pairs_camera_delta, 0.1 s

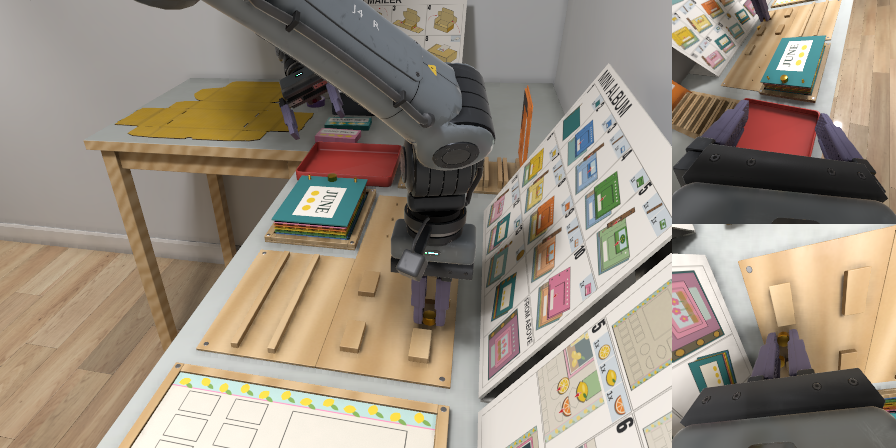R 121 112 655, 6 85 52, -97 -8 23, 17. L -41 -211 1045, 26 88 -41, -89 38 25, 94. Base. Camera 463, -5 -86 -52

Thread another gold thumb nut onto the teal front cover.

R: position x=-4 y=-21 z=-4 rotation rx=-0.3 ry=-4.7 rz=-2.9 grip=-7 | L: position x=+0 y=+0 z=+0 | base forward=+0 left=+0 turn_left=+0.0
